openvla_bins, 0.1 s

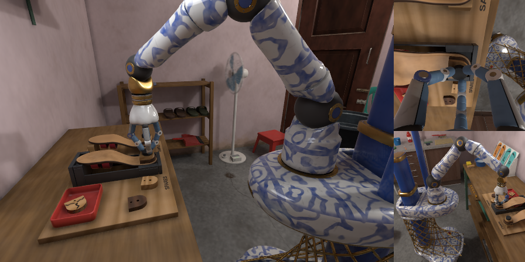R -163 56 660, 0 94 35, 97 8 -23, 22, tips 0 -18 144, 18 6 144, -13 15 144. Base. Camera 375, -1 -94 -35

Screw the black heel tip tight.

128 128 128 128 129 128 42 128 127 128 129 128 128 127 129 128 128 128 128
